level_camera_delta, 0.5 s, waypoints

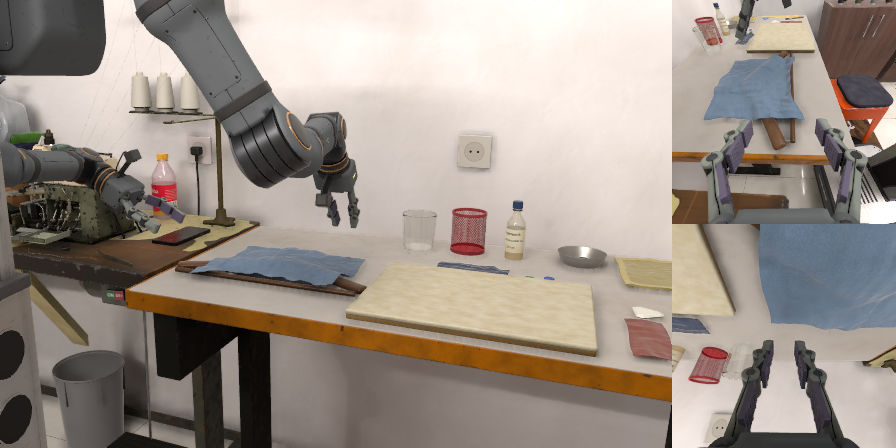R 21 295 1255, 17 85 50, -95 0 32, 28. L -354 304 1243, 84 47 -28, -31 0 -95, 82. Camera 408, 0 24 97, 100 -1 0

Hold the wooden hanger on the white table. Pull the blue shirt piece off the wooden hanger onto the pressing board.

R500543500 L500543500
